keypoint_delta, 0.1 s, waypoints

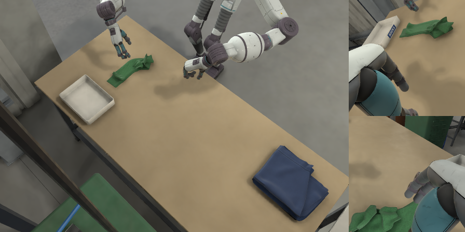R -308 1553 1315, 42 91 -3, -6 -1 -100, 80, tips 21 8 153, 30 108 155, 6 108 155. L 68 1522 1088, 0 100 -1, 100 0 -6, 23, tips 21 -28 153, 22 -87 155, 9 -54 93. Base. Camera 1677, -2 88 48, 100 2 0

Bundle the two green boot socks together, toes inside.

R499501500502499496503499505t500501500i500500500m500499500 L499500501521500498480500501t500517502i502480502m498494526 B500500500
